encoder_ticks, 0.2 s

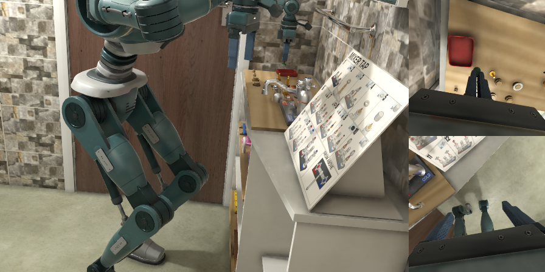R joints 91 37 -72 112 -82 107 -104, 397 -125 969, 0 0 -100, 0 -100 0, 110. L joints 74 94 -81 82 93 -83 10, 340 618 839, 1 -1 -100, 37 -93 1, 4. Torso joints 304. Base. Camera 751 -1168 1204, -36 85 -38, 91 41 7
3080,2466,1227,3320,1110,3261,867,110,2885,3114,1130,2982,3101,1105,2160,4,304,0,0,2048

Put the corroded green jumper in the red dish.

3080,2466,1226,3319,1109,3261,867,110,2861,3111,1112,2931,3107,1143,2108,0,304,0,0,2048
